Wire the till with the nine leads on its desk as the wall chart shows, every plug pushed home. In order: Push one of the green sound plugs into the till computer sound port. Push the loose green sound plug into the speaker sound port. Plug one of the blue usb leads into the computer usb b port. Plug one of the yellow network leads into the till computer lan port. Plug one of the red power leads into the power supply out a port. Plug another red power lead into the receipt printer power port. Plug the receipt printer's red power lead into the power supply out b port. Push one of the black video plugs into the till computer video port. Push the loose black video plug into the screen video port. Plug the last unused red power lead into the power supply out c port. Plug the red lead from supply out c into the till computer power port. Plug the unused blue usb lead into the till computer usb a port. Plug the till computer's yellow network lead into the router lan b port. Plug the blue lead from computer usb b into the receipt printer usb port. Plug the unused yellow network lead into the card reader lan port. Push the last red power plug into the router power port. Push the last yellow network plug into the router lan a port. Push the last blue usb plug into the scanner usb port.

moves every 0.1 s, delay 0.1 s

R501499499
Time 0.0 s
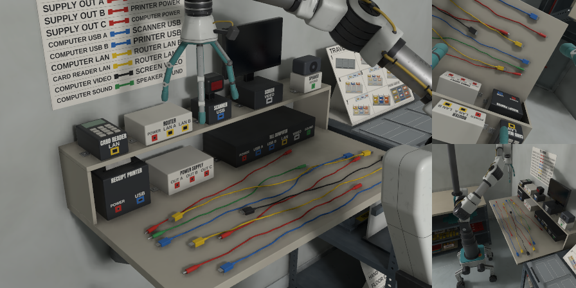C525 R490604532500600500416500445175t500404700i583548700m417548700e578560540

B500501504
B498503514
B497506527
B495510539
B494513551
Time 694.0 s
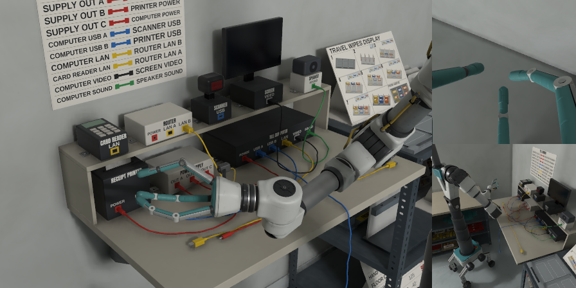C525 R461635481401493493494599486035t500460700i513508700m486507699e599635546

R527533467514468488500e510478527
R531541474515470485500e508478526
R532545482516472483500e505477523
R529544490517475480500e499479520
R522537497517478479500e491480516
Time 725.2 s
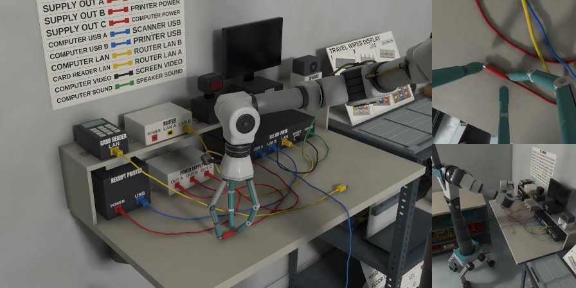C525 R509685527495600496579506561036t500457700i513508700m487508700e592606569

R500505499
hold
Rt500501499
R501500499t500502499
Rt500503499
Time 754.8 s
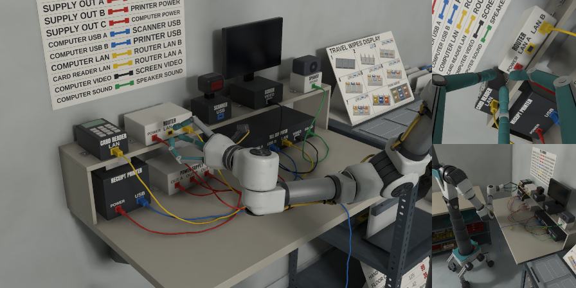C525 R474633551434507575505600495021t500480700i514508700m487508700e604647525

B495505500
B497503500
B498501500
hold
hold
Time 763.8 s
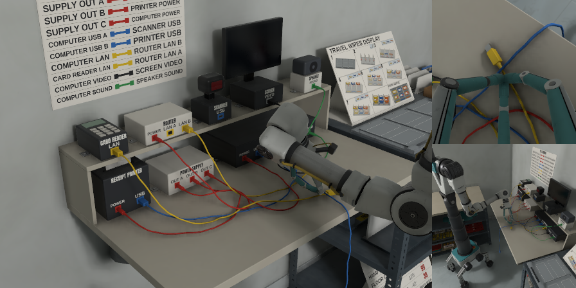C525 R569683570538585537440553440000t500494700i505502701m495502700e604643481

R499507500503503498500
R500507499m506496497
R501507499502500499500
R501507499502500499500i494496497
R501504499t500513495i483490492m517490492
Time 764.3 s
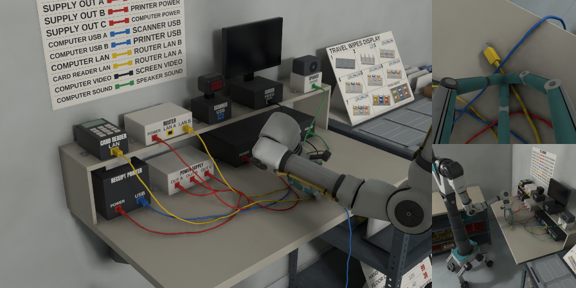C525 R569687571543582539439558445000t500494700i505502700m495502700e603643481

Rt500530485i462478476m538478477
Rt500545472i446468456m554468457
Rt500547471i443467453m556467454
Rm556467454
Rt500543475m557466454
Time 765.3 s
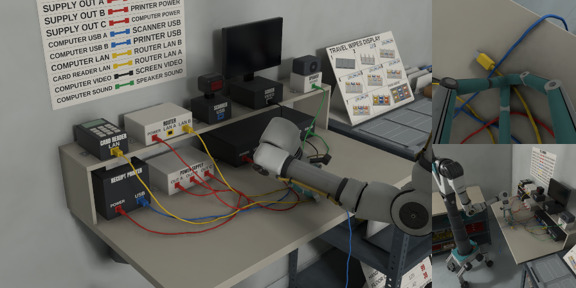C525 R569688570542581542442559444000t500500696i503503700m497503699e604643480

R496501487500490500500
R496501487499490500500
R496501486499490500500
R496501486500490500500
R496501486500490500500
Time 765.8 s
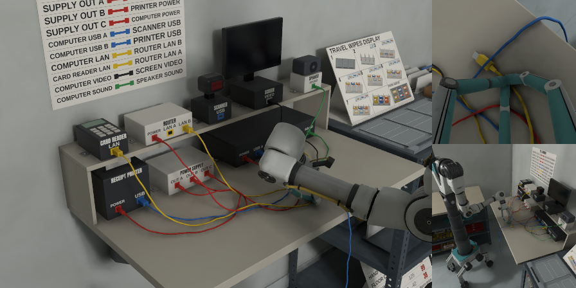C525 R566688565536581547451559436000t500499696i503503700m497503699e610644476

R497501487500490500500
R498501487499491500500
R498501487499491500500
R499501487499490500500
R499501488500490500500
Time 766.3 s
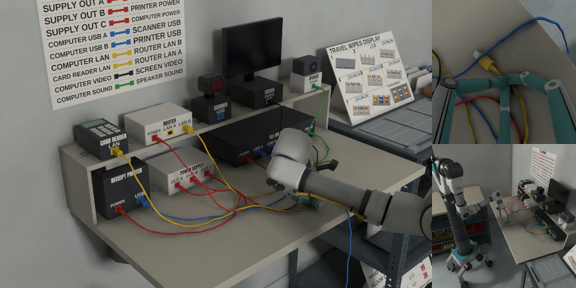C525 R564688561529581552460559430000t500499696i503503700m497503699e616644473

R500501488500490500500
R500501488500490500500
R500501488499490500500
R500501488499491500500
R500501488499491500500
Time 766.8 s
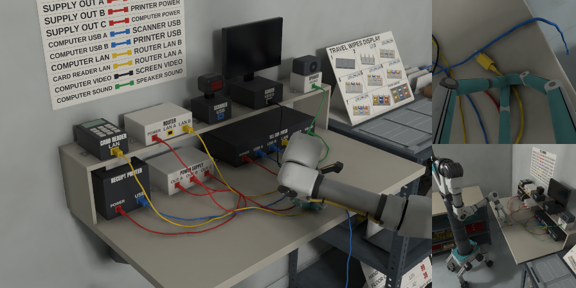C525 R563688556520581556473559424000t500499696i504503700m497503699e625644470

R500501488500490500500
R501501489500490500500
R500500489499490500500
R501495491497493501500
R500487493495496501500
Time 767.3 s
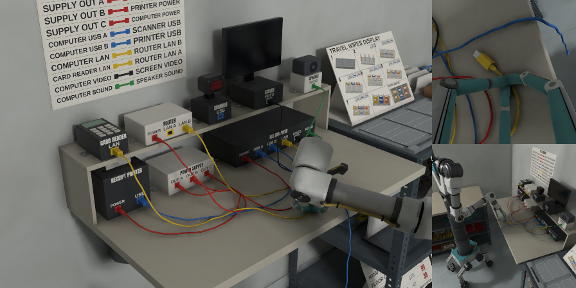C525 R563687553512581557483558420000t500500696i504503700m497504700e632643468

R500480497493499502500e490501499
R500477499492501502500
R500483500494501501500
hold
Rt500541475i444467453m555465454
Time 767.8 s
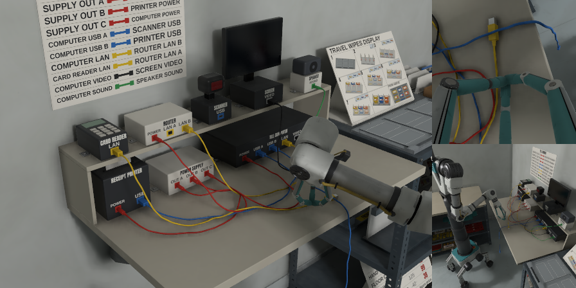C525 R562681552510586549482550415000t500500696i504503700m497504699e628644468

Rt500535480i449470461m550469462
Rt500528485i457475471m542474471
Rt500496502i484490491m515489491
Rt500479503i510505500m489504500
Rt500479503
Rt500480502
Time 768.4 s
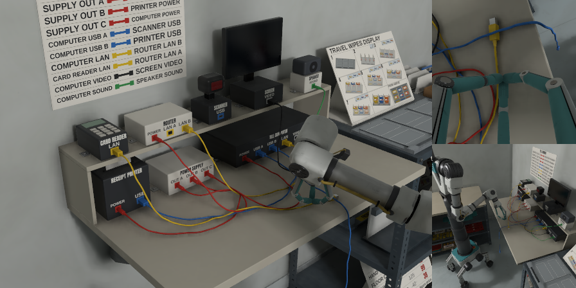C525 R563681552510586549482550415014t500482699i509505699m491506699e628644469

Rt500479501
Rt500483500i501500500m499500500
hold
Rt500497500
hold
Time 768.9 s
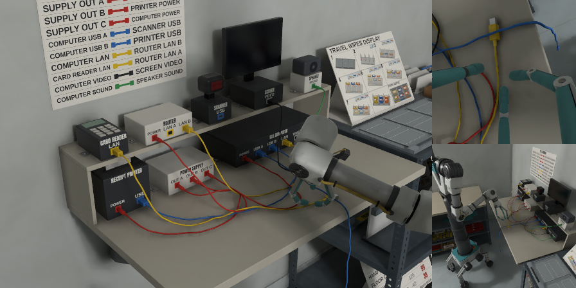C525 R563681552510586549482550416035t500460700i513508700m486508699e628644469

hold
R505499501497505501500
R509498503495509503500
R514498506492514505500
R516498507490517506500
R519498508489519506500
R520498509488520506500
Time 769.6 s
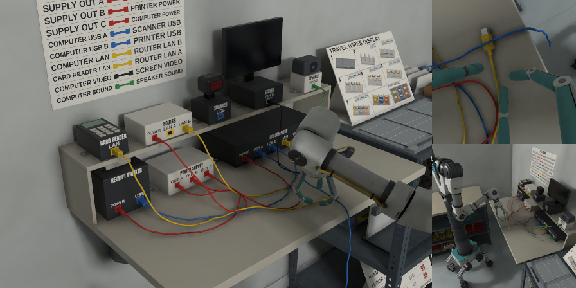C525 R567681553512591540468542415035t500460700i513508700m486508699e623644468

R521499509488520506500
R520499509489520506500
R519499508490518505500
R517499507491516504500
R514501505492513504500
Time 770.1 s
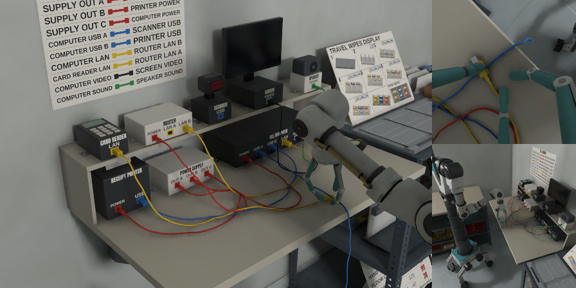C525 R576681556512597520440523423035t500460700i513508700m486508699e614644472

R511504503494510503500
R508508502496508503500
R507511501497507503500
R508512503497506503500
R511512505497505503500e498500503
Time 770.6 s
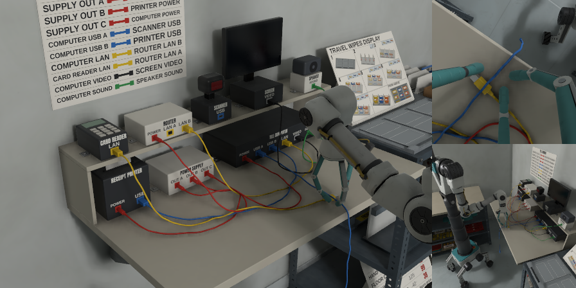C525 R580684558509599509427513433035t500460700i513508700m486508699e610644474

R516507511
R521503516
R525499520
R527499520
R526498521
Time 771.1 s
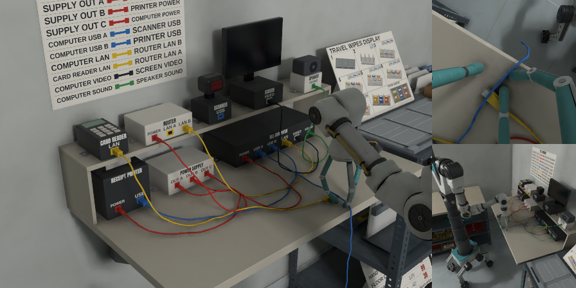C525 R587688563507600506424509436035t500460700i513508700m486508699e612644477

R526499520
R526499521
R527499520
R527498521e510499518
R525498520
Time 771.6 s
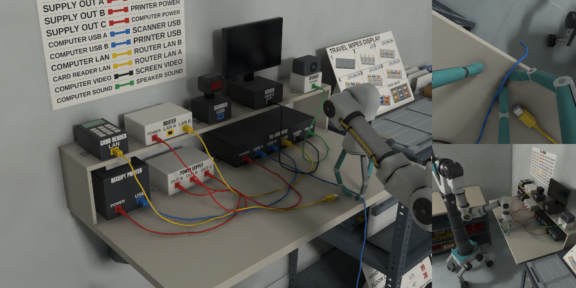C525 R599688572507600506424509435035t500460700i513508700m486508699e618645485

R519496516
R511493510500501500500
R498487501500503500500
R486480495501504500500e476499503
R475478490501506500500e436493492
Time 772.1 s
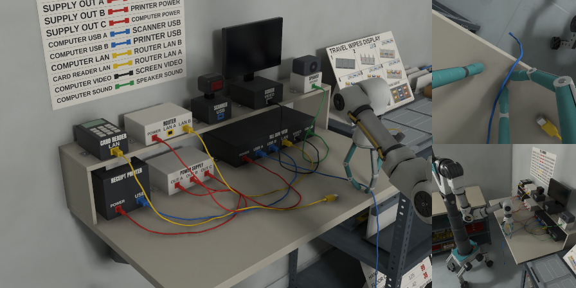C525 R605685579507600505423508437035t500460700i513508700m486508699e617644491

R460484482501509500500e420488483
R447492475500511499500e428485478
R443499473500512498500e449487478
R447501476500512499500e464488481
R457502481500510499500e474490485
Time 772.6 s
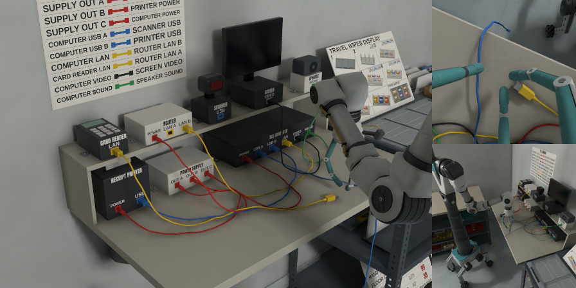C525 R585681571508600505414509449035t500460700i513507700m486508699e590639481

R468502486500507500500e482492490
R482501492
hold
hold
hold
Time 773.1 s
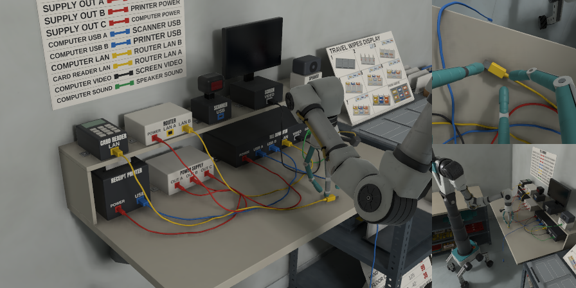C525 R575682566509600504411510456035t500460700i513507700m486508699e585637478

hold
hold
hold
hold
hold
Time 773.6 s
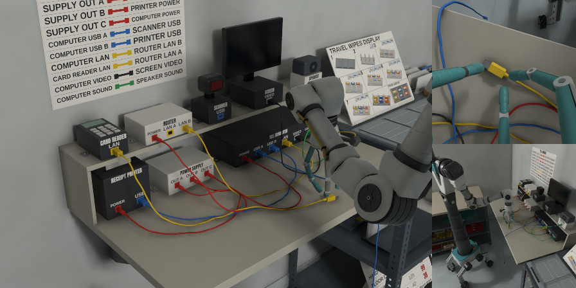C525 R575682567508600504411509456035t500460700i513507700m486508699e585637478

hold
hold
hold
hold
hold
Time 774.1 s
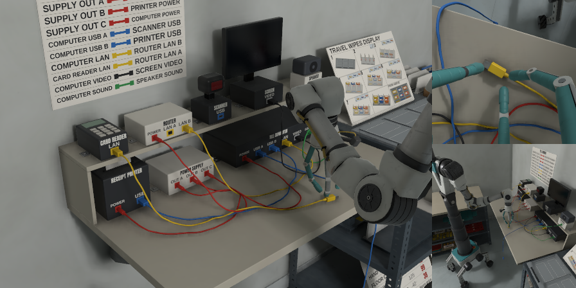C525 R575682567508600504411509456035t500460700i513507700m486508699e585637478

hold
hold
hold
hold
hold
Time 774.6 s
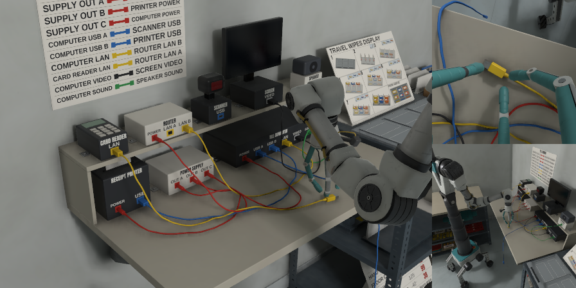C525 R575682567508600504411509456035t500460700i513507700m486508699e585637478

hold
hold
hold
hold
hold
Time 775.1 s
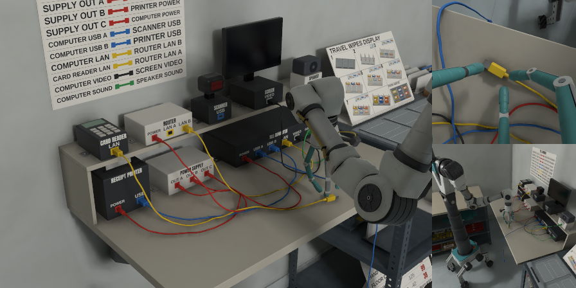C525 R575682567508600504411509456035t500460700i513507700m486508699e585637478

hold
hold
hold
hold
hold
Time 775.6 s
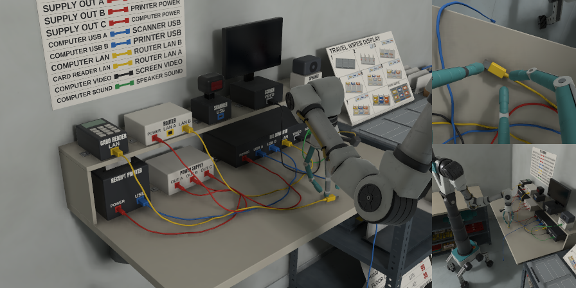C525 R575682566508600504411509456035t500460700i513507700m486508699e585637478

hold
hold
hold
hold
hold
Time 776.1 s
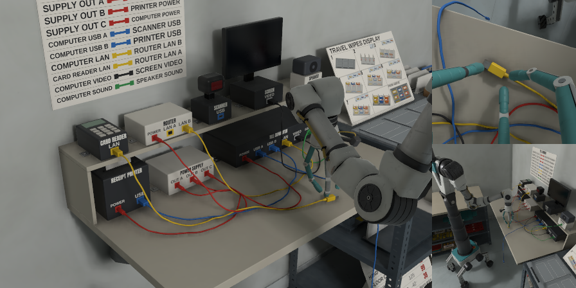C525 R575682567508600504411509456035t500460700i513507700m486508699e585637478

hold
hold
hold
hold
hold
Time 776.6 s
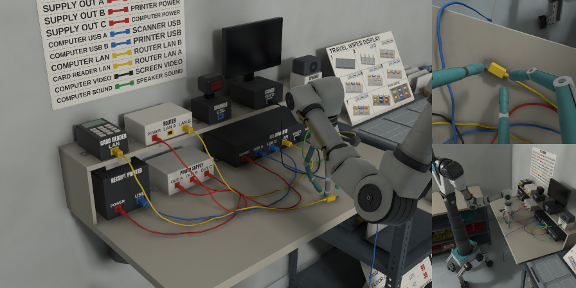C525 R575682567508600504411509456035t500460700i513507700m486508699e585637478

hold
R500506497
R499512496
R499514496
R500510498
R501507499
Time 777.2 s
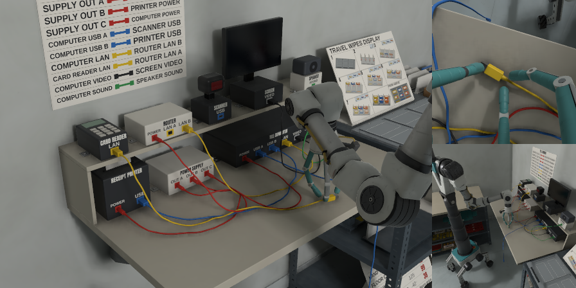C525 R574686566509600504411510456035t500460700i513507700m486508699e586637477

R501505499
hold
R500501498t500501499
Rt500502499
hold
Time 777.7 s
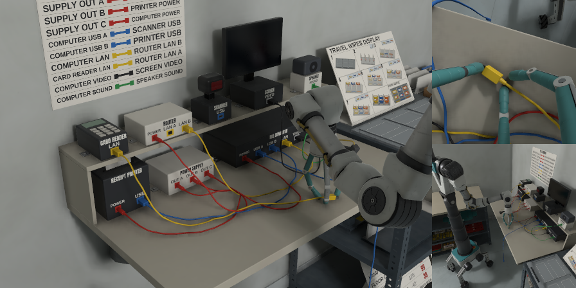C525 R574687566509600505411510456035t500459699i513507700m486508699e587637477

Rt500503500
Rt500503501i494497500m506497500
hold
Rt500503502m505497500
Rt500503501
hold
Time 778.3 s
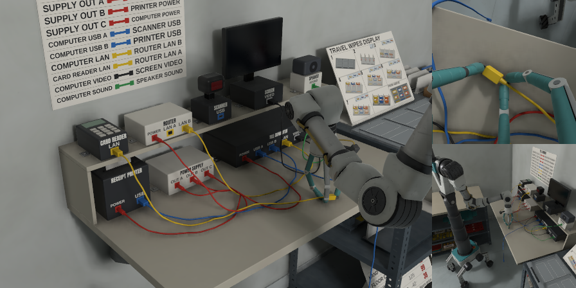C525 R575687566509599505411510456026t500460700i508505700m492505700e587637477

Rt500503499
hold
Rt500503498
Rt500503498
Rt500502498
hold
Rt500499501
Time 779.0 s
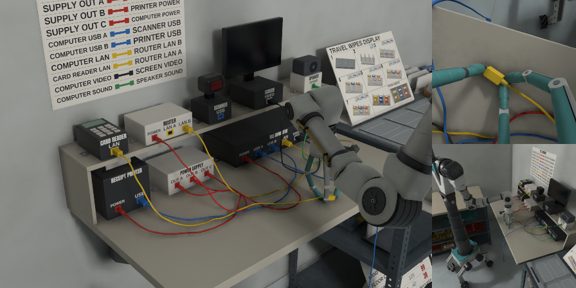C525 R574688566509600504411510456025t500461698i507504700m492504700e587637476

Rt500497503
Rt500496505
R500500499500500500500t500503502
R500499498502499497500
R499500497504498493500t500505498
R497499496506497488500t500502498
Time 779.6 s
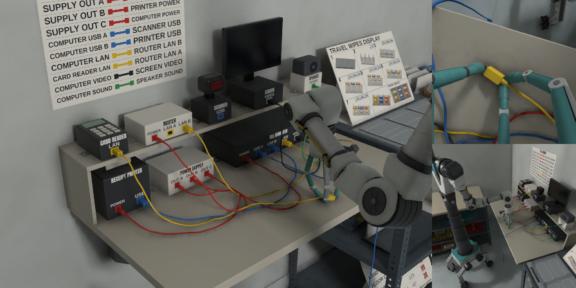C525 R574687566511599506411512456026t500461701i508505700m492504700e587637476

R497498495509496484500t500498498m501500500
R497497495510495482500
R498497494511495481500t500498500
R497497494512495481500
R497498494512494481500
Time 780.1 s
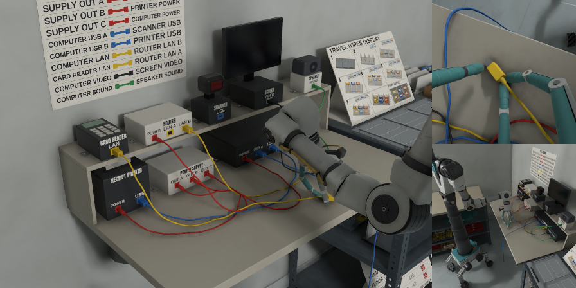C525 R575686565537590522422543454026t500459699i508505700m493505700e591638471

R497499494512494481500
R498499494512494482500
R498499494513495482500
R499499494514495483500
R499500494514495483500
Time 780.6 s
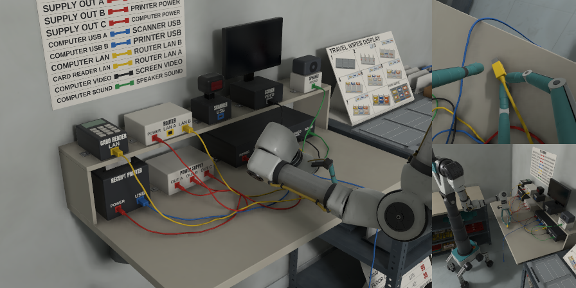C525 R575685564556573539441569458026t500460699i508505700m493505700e594639469

R499501494514494483500
R499501495514494483500
R500502495514495483500
R500501495514495483500
R501501495513495484500
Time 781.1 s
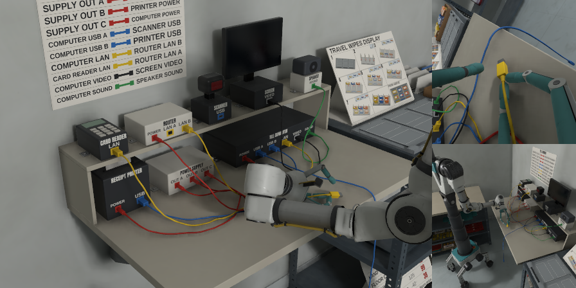C525 R575684563568546557465589471026t500460699i508505700m493505700e598641470

R501501496509496489500
R501500498505498495500
hold
hold
hold
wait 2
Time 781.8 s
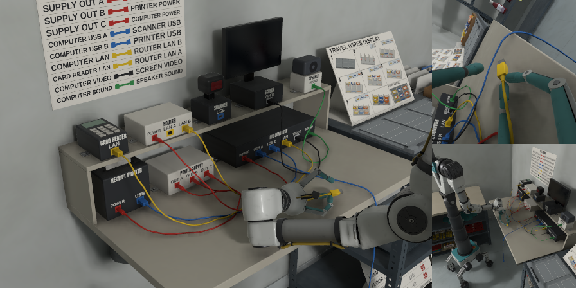C525 R575684563570531564477595480026t500460699i508505700m493505700e600641473

R501499498
hold
hold
R501499499
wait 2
Rt500505502
hold
Rt500506501
Rt500508500
Rt500508500
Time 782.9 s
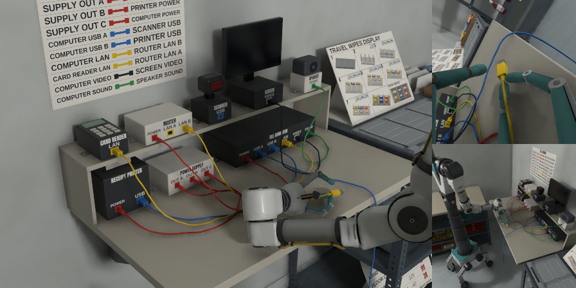C525 R575684563570531564477595479022t500466701i508505700m493505700e600641472

Rt500508500
Rt500508500
Rt500508500
Rt500508499
Rt500509499
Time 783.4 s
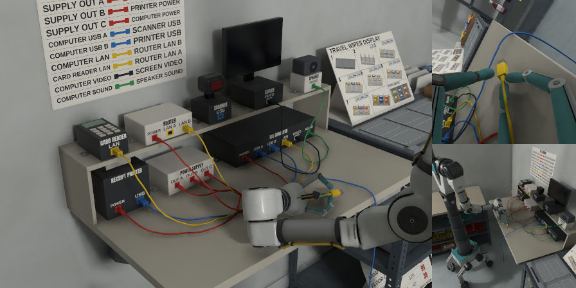C525 R575684563570531564477595479013t500480701i508505700m493505700e600641472

Rt500508499
hold
hold
Rt500503500i498499500m502499500
hold
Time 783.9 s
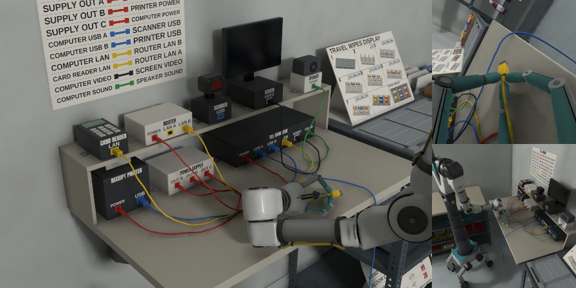C525 R575684563570531564477595479007t500489700i508505700m493505700e600641472

Rm502498500
Rt500503499i497497499m503497499
Rt500504499i495496498m504496498
Rt500505499i494495498m505496498
Rt500505498i493494496m506495497
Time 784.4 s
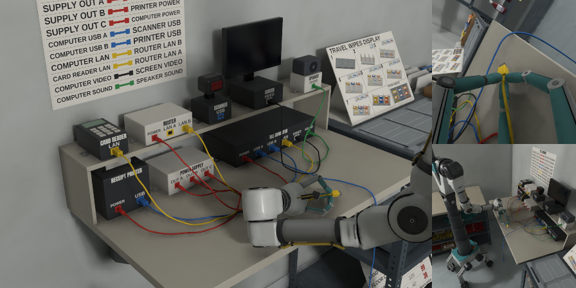C525 R575684563570531564477595479004t500490700i507504700m493504700e600641472

Rt500506498i492494496
Rm507495497
hold
hold
R499491497
R497483496
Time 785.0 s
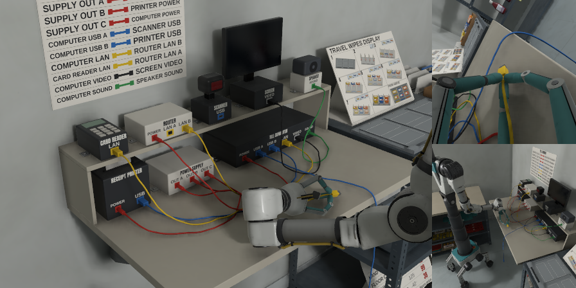C525 R575684563570531564477595479002t500491700i506503699m494503700e600641472

R493478491
R489479487
R487483486
R488488488
R493493492
